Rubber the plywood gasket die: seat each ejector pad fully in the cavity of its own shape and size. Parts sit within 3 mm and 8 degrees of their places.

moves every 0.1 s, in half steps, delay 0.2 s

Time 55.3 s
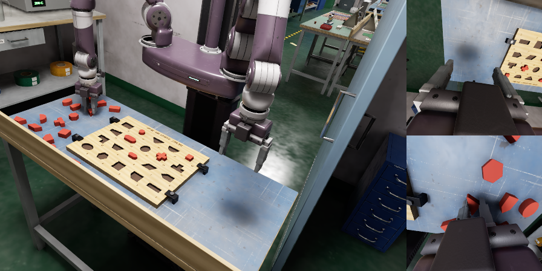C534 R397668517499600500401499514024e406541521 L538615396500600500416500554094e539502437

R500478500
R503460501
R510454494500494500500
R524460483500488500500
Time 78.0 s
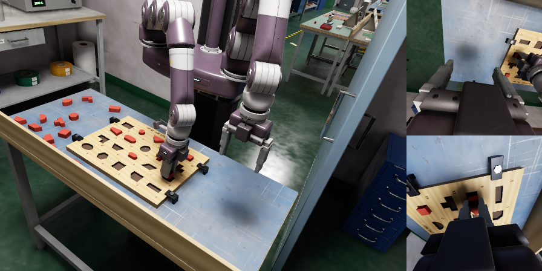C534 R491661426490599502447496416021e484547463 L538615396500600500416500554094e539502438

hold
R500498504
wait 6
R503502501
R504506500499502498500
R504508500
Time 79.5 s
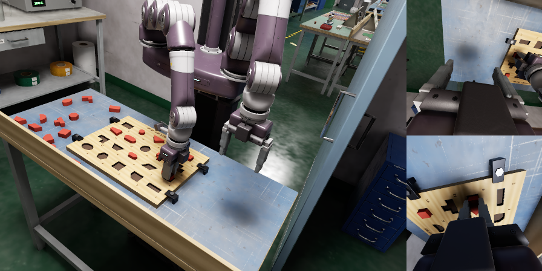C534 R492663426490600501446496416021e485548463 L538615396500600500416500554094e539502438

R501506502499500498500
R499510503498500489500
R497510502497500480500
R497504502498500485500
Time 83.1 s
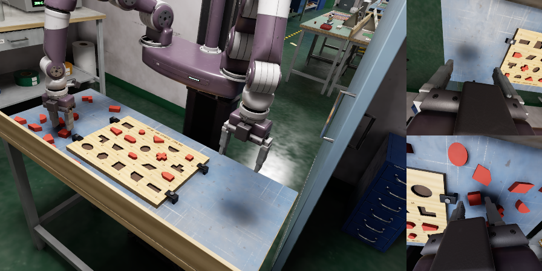C534 R387661472501600500403501522048e404537488 L538615396500600500416500554094e539502438

R501498502
hold
hold
R502512503498502501500
R504524502
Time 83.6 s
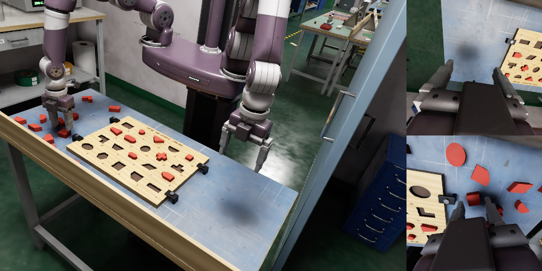C534 R387661472500600500402500522048e404538488 L538615396500600500416500554094e539502438

R504530502500502500500
R501528502500502500492
R502520503
R499508503500500500460
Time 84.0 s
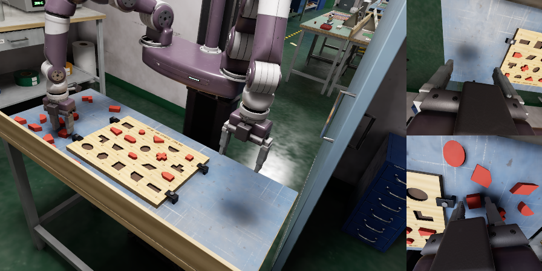C534 R387664472500600500403500523048e403541487 L538615396500600500416500554094e539502438

hold
R501500502
hold
R501496502
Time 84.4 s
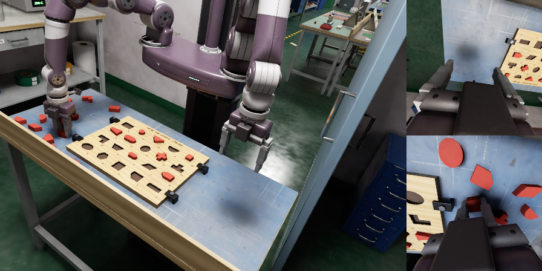C534 R387668472500600500403500524030e403544487 L538615396500600500416500554094e539502438

R501478502
R503458501500498500500
R511452495500492500500
R525460487500484500500
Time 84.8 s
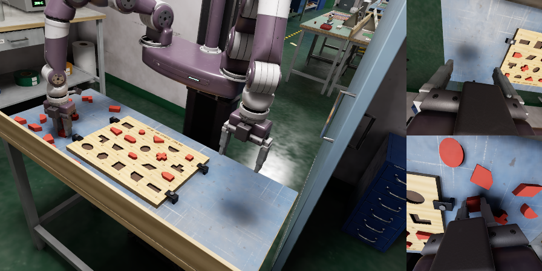C534 R387666472500600500403500524029e403542487 L538615396500600500416500554094e539502438

R546472472500472500500
R565482460500460500500
R583490448500452500500
R595494441499446498500
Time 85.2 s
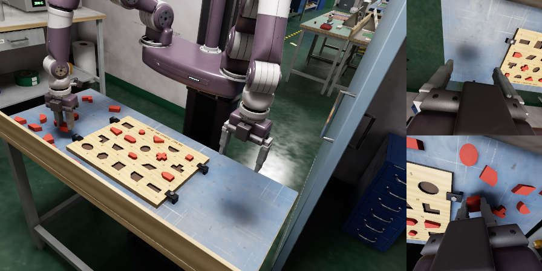C534 R392658469500600500401500512029e408535485 L538615396500600500416500554094e539502438

R601496440499444498500
R601498440499444498500
R600500438499446498500
R599500436499446498500
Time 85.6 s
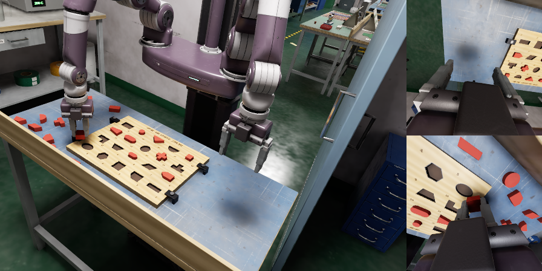C534 R411657457499600500403500475029e422533475 L538615396500600500416500554094e539502438

R601500435499444498500
R599502439499446498500
R586504449504450500500
R569506460509456504500
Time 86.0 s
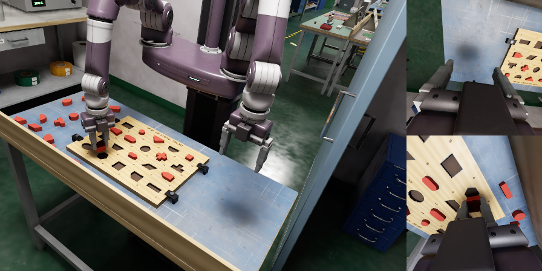C534 R432657444499600500421500439029e439534467 L538615396500600500416500554094e539502438

R546510472510470505500
R526512484509482504500
R511508495506492501500
hold
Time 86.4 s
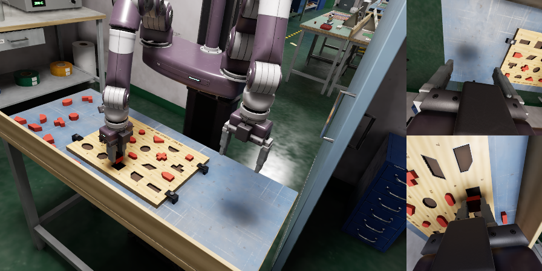C534 R447658434496600506443503418029e452539463 L538615396500600500416500554094e539502438

R499498503498500501500
hold
hold
hold
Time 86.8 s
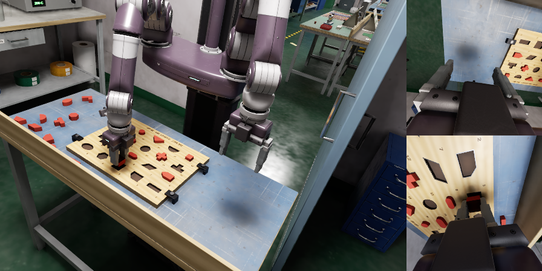C534 R449659433495600508446504416029e454541462 L538615396500600500416500554094e539501438

hold
hold
R498508501
R498518501
R498518501
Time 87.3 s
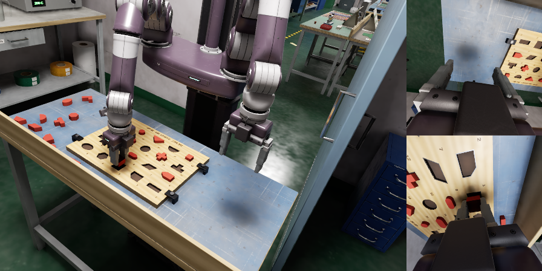C534 R449660433495600508446504416029e454541462 L538615396500600500416500554094e539502438

R498510501500500500500
R500504500
R502502499
R502502499
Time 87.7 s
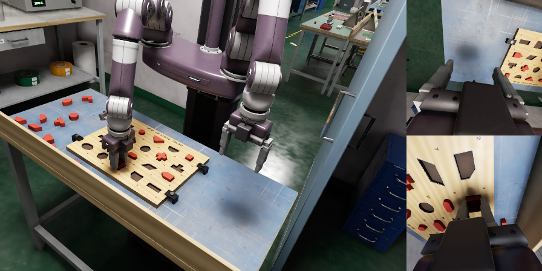C534 R448663433495600508446504416029e454544461 L538615396500600500416500554094e539502438

R501506502499500498500
R500510504491500494500
R500512504484500489500
R499506503486500492500
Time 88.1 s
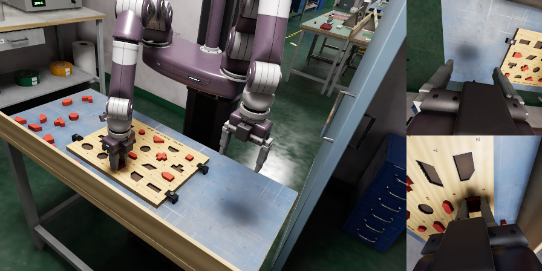C534 R449664433496600507446504416029e454545461 L538615396500600500416500554094e539502438

R499504503
hold
hold
R499500503500500500513
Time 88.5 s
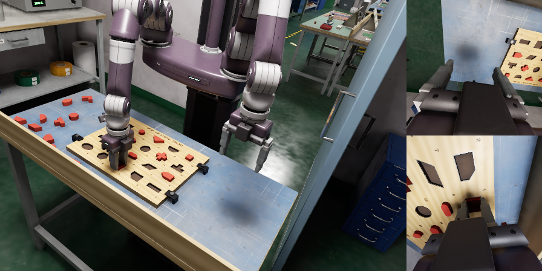C534 R448665433500600500446500416029e452544461 L538615396500600500416500554094e539502437

R499496503
R499480503
R498464504
R487464501
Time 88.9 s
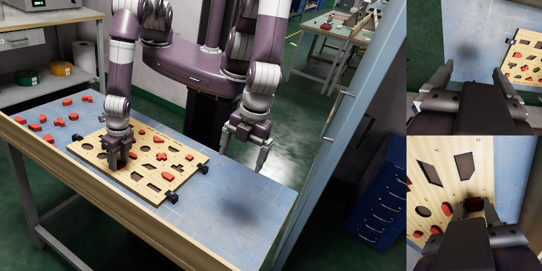C534 R448665433500600500446500416042e452544461 L538616396500600500416500554094e539502438

R471476502500498500491
R443486503502496499500
R419492503500494500487
R398496502500494500500
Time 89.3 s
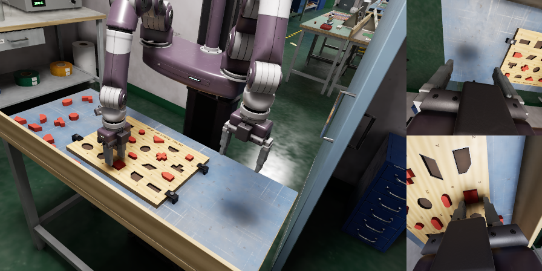C534 R444659433500600500447500415042e450539463 L538615396500600500416500554094e539502438

R388500501500494500500
R395502501500496500500
R412506503498496501500
R440510502498496501500
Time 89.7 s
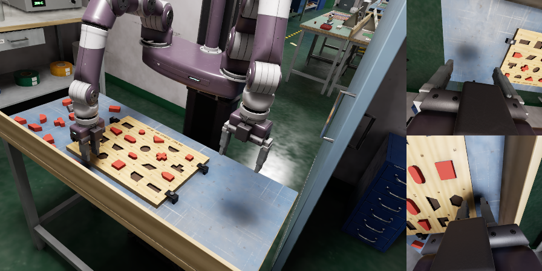C534 R423658433500600500451500413029e436540466 L538615396500600500416500554094e539502438

R465510500
R485506502
R495502503501500502500
hold
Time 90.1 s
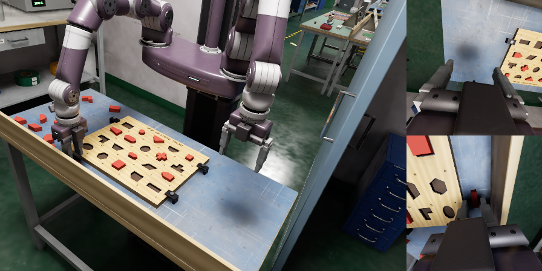C534 R411660433501600500452500412029e428544468 L538615396500600500416500554094e539502438

hold
hold
R499512503
R498526501
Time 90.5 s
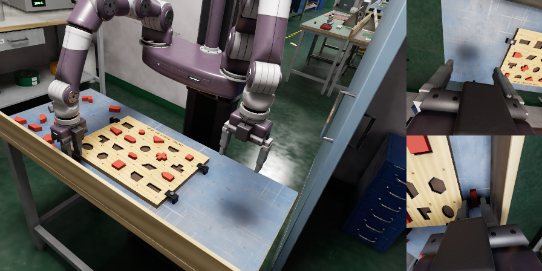C534 R411661433500600500452500412029e427545468 L538615396500600500416500554094e539502438

R498532501
R499528503500500500493
R499518503
R499508503498500501478
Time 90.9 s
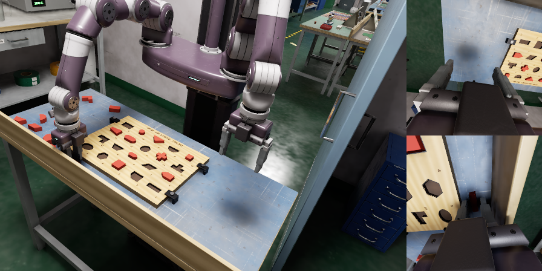C534 R411666433500600501452500412029e427549467 L538615396500600500416500554094e539502438

hold
R501500502
hold
R501496502
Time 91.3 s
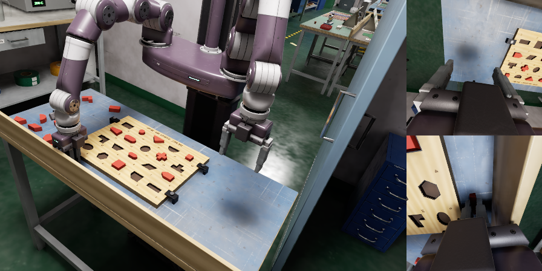C534 R411668433500600500452500412013e427551467 L538615396500600500416500554094e539501438

R501478502
R501460502
R512454500
R527458495
R551470487500502500500
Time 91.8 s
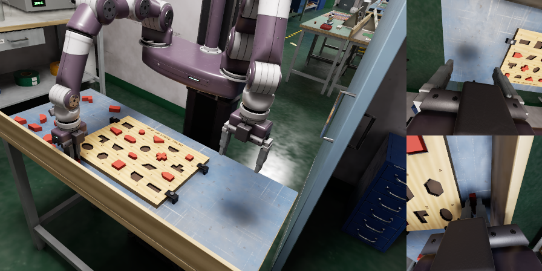C534 R411663433499600500452500412013e427548467 L538615396500600500416500554094e539502438

R573480478
R595490474502504499500
R608494469
R615498469499504498500
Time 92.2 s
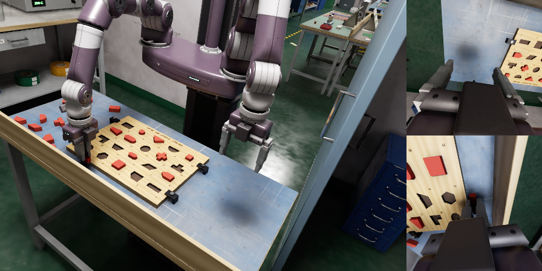C534 R424657429499600500451500413013e434542466 L538615396500600500416500554094e539502438

R615498469
R615498469499504498500
R614498467
R614500467499504498500
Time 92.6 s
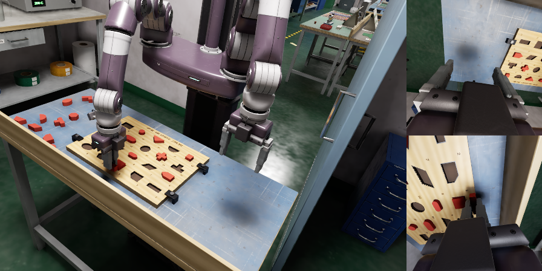C534 R448657422499600500449500414013e450542462 L538615396500600500416500554094e539502438

R610502469
R596504473500502504500
R578506478500502512500
R551510487500502512500
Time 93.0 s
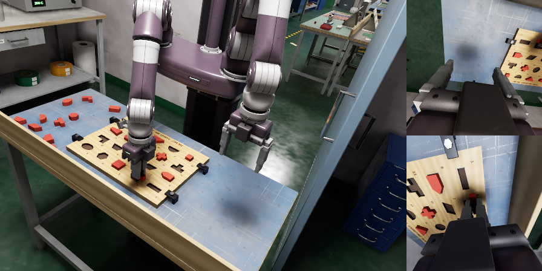C534 R471657415499600500447500415013e466546460 L538615396500600500416500554094e539501438

R529512494499502510500
R512506497500500507500
R503500501499500503500
R499498503
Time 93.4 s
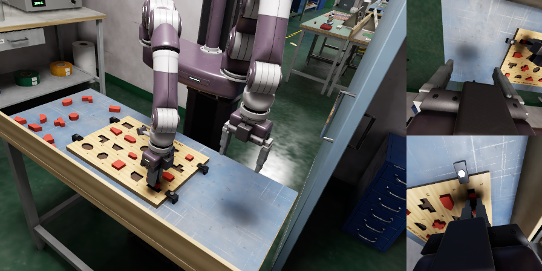C534 R481659412491600501446496416013e476553460 L538615396500600500416500554094e539501438

hold
hold
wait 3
R500508504
R500516507
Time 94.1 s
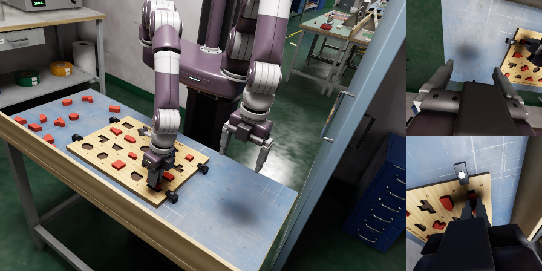C534 R481660412490600501446496416013e477554460 L538615396500600500416500554094e539501438

R500516507
R500508504
R503504501
R504502500
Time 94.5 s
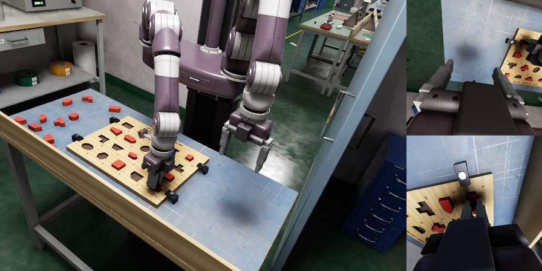C534 R481663413490600501446496416013e477556460 L538615396500600500416500554094e539501438

R503502501
R501506502499500498500
R499512503498500489500
R498512504497500480500
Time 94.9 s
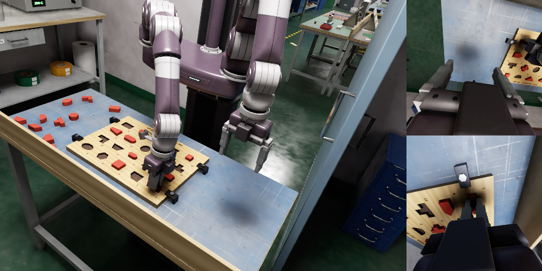C534 R482663412490600501446496416013e477557460 L538615396500600500416500554094e539501438

R499506503498500485500
hold
R499502503
hold
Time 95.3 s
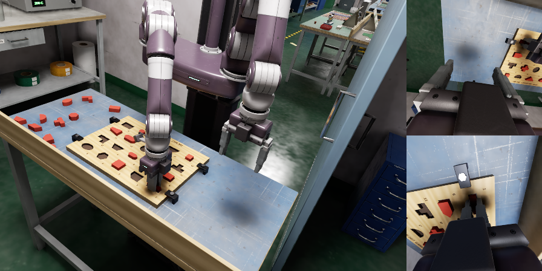C534 R482665412500600500446500416013e474557459 L538615396500600500416500554094e539502438

R499502503502500499511
R499500503
R498494501
R499478503
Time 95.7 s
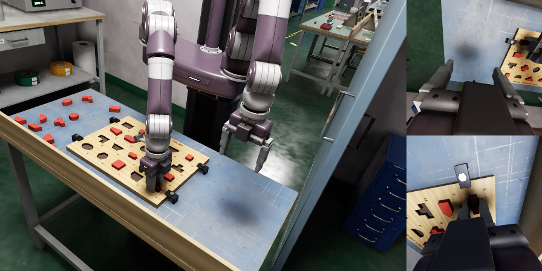C534 R482665413500600500446500416023e474557459 L538615396500600500416500554094e539502438

R498462504
R487464510
R471476518500500500503
R445486529
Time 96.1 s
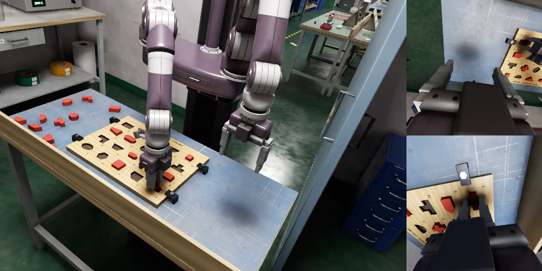C534 R482662413500600500446500416024e473554460 L538615396500600500416500554094e539501438

R422490541500498500500
R402492554
R389494560500498500500
R382496564
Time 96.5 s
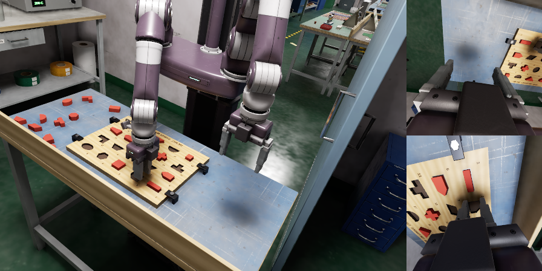C534 R468658419500600500447500415027e467546461 L538615396500600500416500554094e539502438

R380498565501498502503e416474509 Le502502499
R380500565501498502500
R380500565501496502500
R380500565
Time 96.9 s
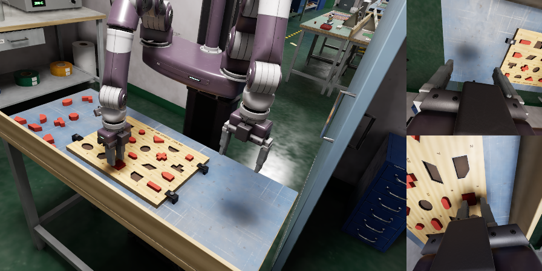C534 R444658432500600500448500415030e451539463 L538615396500600500416500554094e539502438

R380498565500498500503
R379498563500498500500
R379498563
R379500563501498502500
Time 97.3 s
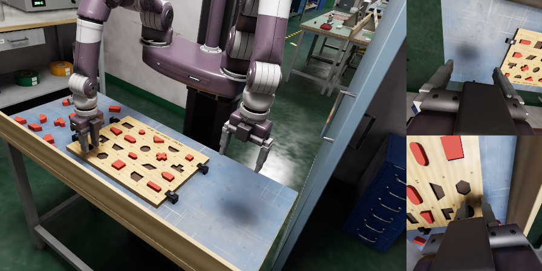C534 R419658445501600500449500414033e432536469 L538615396500600500416500554094e539502438

R379500563501498502500
R379498563501498502500
R379498563501498502503
R379500563
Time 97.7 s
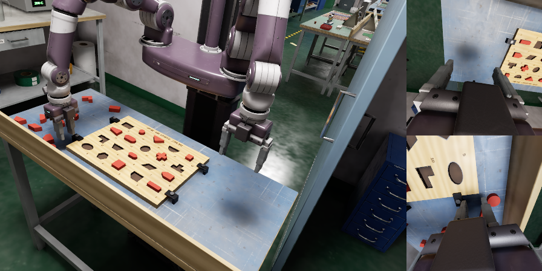C534 R393658458501600500451500413033e414537479 L538615396500600500416500554094e539502438

R383502561499498503500
R397506554
R415508545501498502500
R441508530501498502500
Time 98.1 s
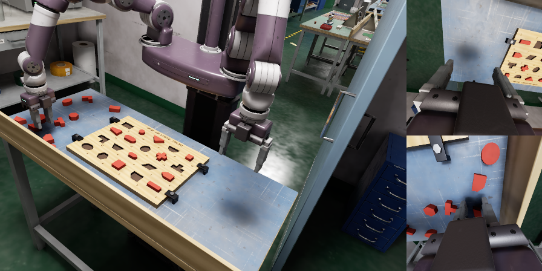C534 R369658470501600499452500412036e400541491 L538615396500600500416500554094e539502438

R464510518
R484506508
hold
hold
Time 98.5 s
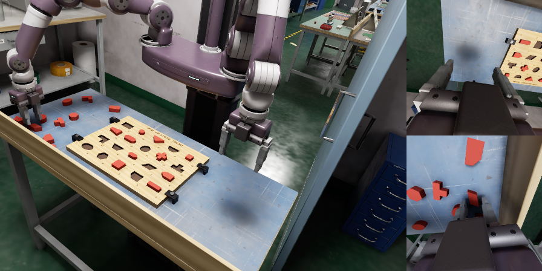C534 R358660476501600500453500412036e394547497 L538615396500600500416500554094e539502438

R501498502
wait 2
R504512500
R507526500
R506532501
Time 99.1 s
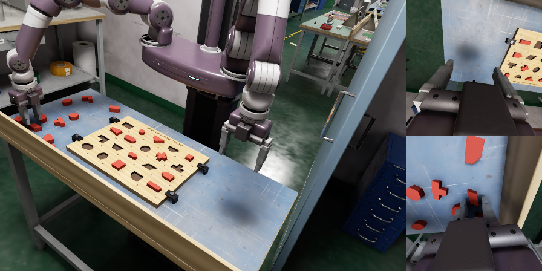C534 R358660476500600500453500412036e393547498 L538615396500600500416500554094e539502438

R504528502500498500493
R501518502
R503508501500500500471
hold
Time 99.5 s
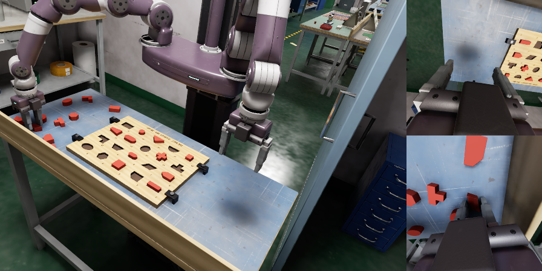C534 R358666476500600500453500412029e393552497 L538615396500600500416500554094e539502438

hold
R501500502
R501496502
R501478502
R503460501
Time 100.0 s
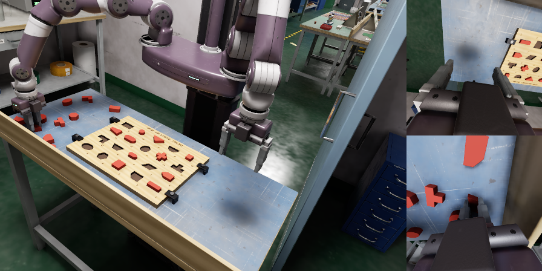C534 R358668476500600500453500412019e393553497 L538615396500600500416500554094e539502438

R515452498
R532458492
R558470483500502500500
R580482474
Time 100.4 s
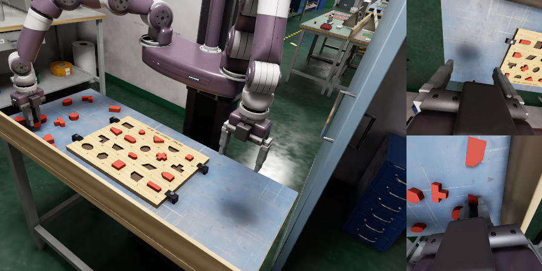C534 R359661476500600500453500412019e394547497 L538615396500600500416500554094e539502438

R604490466
R618494462500502500500
R626496460
R627498459499502498500
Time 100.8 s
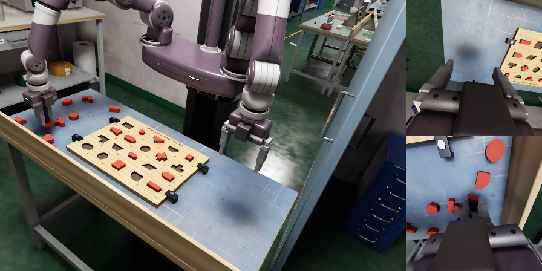C534 R375657470499600500452500412019e401538491 L538615396500600500416500554094e539502438

R626498460499502498500
R626498460499502498500
R626498460501502497500e580492446 Le500502500
R626500460501502497500
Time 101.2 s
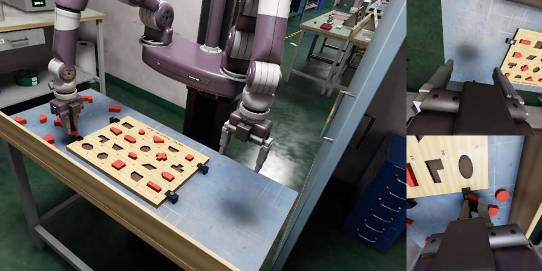C534 R401657461499600500450499413019e416534480 L538615396500600500416500554094e539502438

R626500460499504498500
R626500460
R626500460499502498500
R625500458499502498500
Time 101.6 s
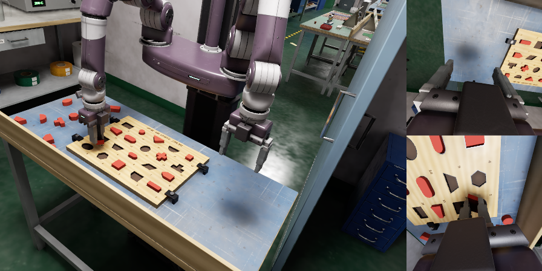C534 R428657452499600500449500414019e434532470 L538615396500600500416500554094e539502438

R625500458
R621502460500502500500
R606504465500502504500
R585506471501502509500
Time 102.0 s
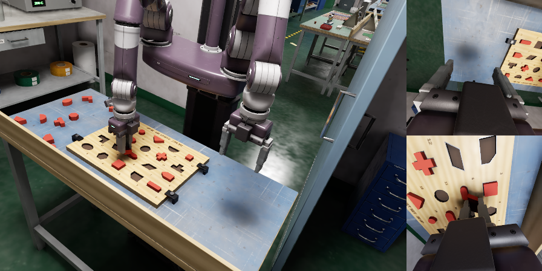C534 R454657444499600500447500415019e455533465 L538615396500600500416500554094e539502438

R557510481500502512500
R531510490500500512500
R514506496
hold
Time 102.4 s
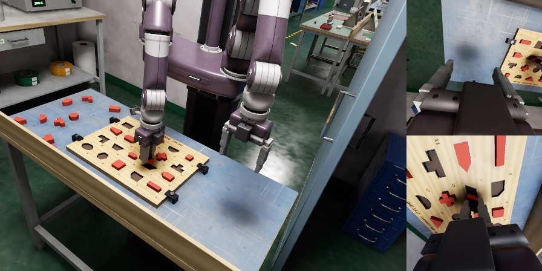C534 R472658437493600501446497416019e472537464 L538615396500600500416500554094e539502438

hold
hold
hold
hold
hold
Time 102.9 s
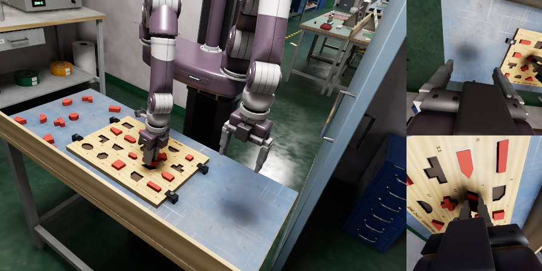C534 R474659437491600501447496416019e474539464 L538615396500600500416500554094e539502438

R498510504500502500500
R496518505
R498516504
R499508503
R503504501
